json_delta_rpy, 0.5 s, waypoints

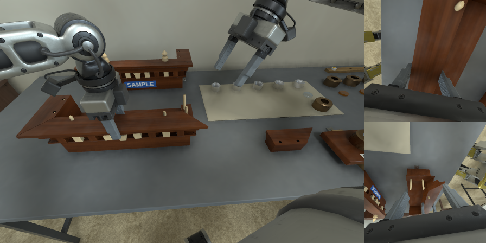R 400 -291 1023, 0 48 -88, -100 0 0, 80. L 432 8 926, 0 0 -100, 94 -34 1, 60. Base. Head -24 46. Camera 114 -33 1221, 63 -28 -72, -41 -91 0

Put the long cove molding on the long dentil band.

{"right": {"position": {"x": 0.0, "y": 0.2, "z": 0.3}}, "left": {"position": {"x": -1.1, "y": 0.3, "z": 1.1}, "rotation": {"roll": 0.2, "pitch": 0.5, "yaw": 0.0}, "grip": 0.65}, "head": {"pan": 0.1, "tilt": 0.0}}
